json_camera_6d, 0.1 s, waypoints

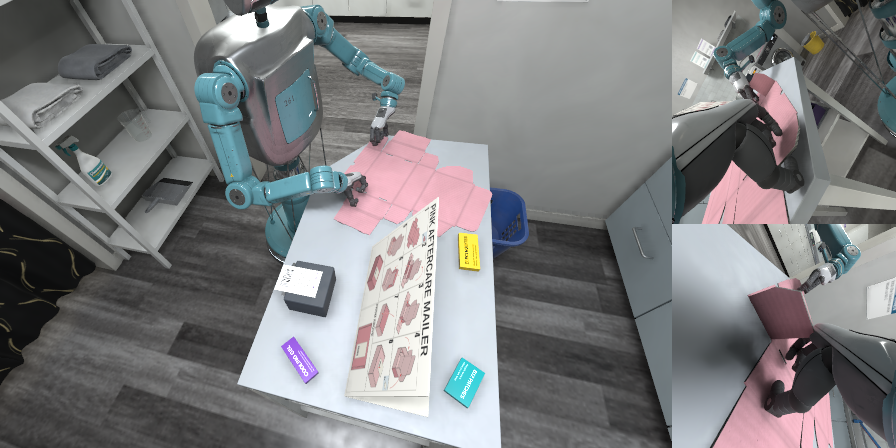R 90 -95 1090, 47 61 64, 47 -79 40, 24, tips 16 20 106, 17 74 108, 6 44 75. L 177 -323 1247, 17 76 63, 55 -60 58, 24, tips 17 -19 107, 17 -74 108, 6 -43 74. Base. Camera 833, -8 -59 -81
{"right": {"position": [0.090, -0.095, 1.090], "rotation": [-0.746, -0.105, 0.657, 0.467, -0.786, 0.404], "gripper": 0.024, "thumb": [0.016, 0.020, 0.106], "index": [0.017, 0.074, 0.108], "middle": [0.006, 0.044, 0.075]}, "left": {"position": [0.177, -0.323, 1.247], "rotation": [-0.816, -0.252, 0.520, 0.553, -0.598, 0.579], "gripper": 0.024, "thumb": [0.017, -0.019, 0.107], "index": [0.017, -0.074, 0.108], "middle": [0.006, -0.043, 0.074]}, "base": [0.000, 0.000, 0.000]}

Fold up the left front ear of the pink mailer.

{"right": {"position": [0.090, -0.093, 1.094], "rotation": [-0.747, -0.115, 0.654, 0.468, -0.790, 0.395], "gripper": 0.025, "thumb": [0.019, 0.018, 0.108], "index": [0.017, 0.074, 0.108], "middle": [0.006, 0.044, 0.075]}, "left": {"position": [0.164, -0.315, 1.223], "rotation": [-0.813, -0.254, 0.524, 0.543, -0.655, 0.525], "gripper": 0.024, "thumb": [0.017, -0.019, 0.107], "index": [0.017, -0.074, 0.108], "middle": [0.006, -0.043, 0.075]}, "base": [-0.001, 0.000, 0.000]}
